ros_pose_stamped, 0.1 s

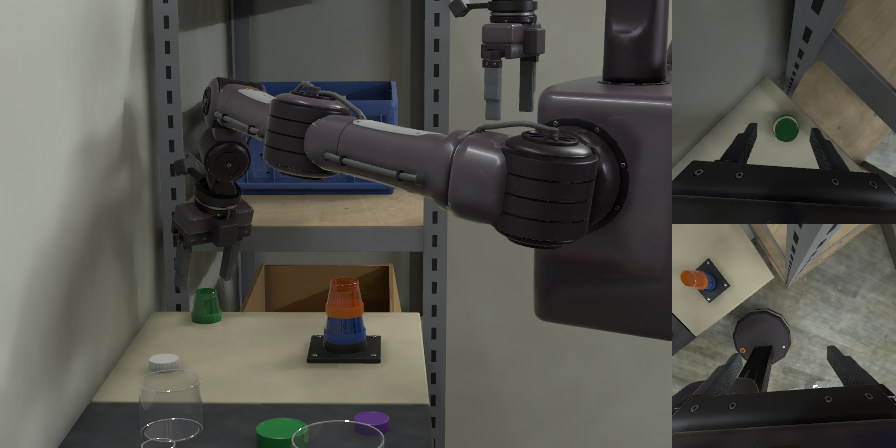R 301 -225 323, 0 0 -100, 0 -100 0, 110. L 696 2 72, 32 -12 -94, -35 -94 0, 68. Base. Camera -328 1260 504, 52 -83 -21, -85 -53 -1
right_pose: {position: {x: 0.3009, y: -0.2249, z: 0.3232}, orientation: {x: -1.000, y: 0.000, z: 0.001, w: 0.001}}
right_gripper: {position: 0.1100}
left_pose: {position: {x: 0.6958, y: 0.0016, z: 0.0718}, orientation: {x: 0.969, y: -0.177, z: 0.171, w: 0.031}}
left_gripper: {position: 0.0682}
base: {forward: 0.0000, left: 0.0000, turn_left: 0.000}

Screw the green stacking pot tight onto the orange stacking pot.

right_pose: {position: {x: 0.3010, y: -0.2252, z: 0.3231}, orientation: {x: -1.000, y: 0.000, z: 0.001, w: 0.001}}
left_pose: {position: {x: 0.6956, y: -0.0008, z: 0.0555}, orientation: {x: 0.968, y: -0.178, z: 0.171, w: 0.030}}
base: {forward: 0.0001, left: 0.0000, turn_left: 0.000}
